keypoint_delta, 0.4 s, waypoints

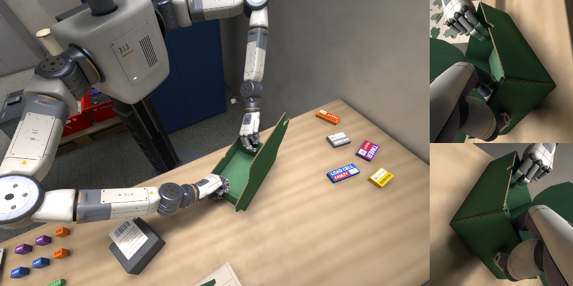R -43 682 284, 52 85 -12, 51 -19 84, 3, tips 14 41 121, 21 58 125, 7 59 124, -10 43 56, -22 42 51. L 92 677 485, 37 86 -35, 57 8 82, 13, tips 14 -36 122, 21 -65 125, 2 -63 124, -10 -43 56, -22 -41 51. Base. Camera 726, -8 79 60, 99 11 0

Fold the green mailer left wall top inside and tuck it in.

R499506500503499504499500496t513536477i499476489m498478488r499500501l500500500 L509504507494499492510501512t507464479i499523491m503519491r500501501l501500501 B500500500
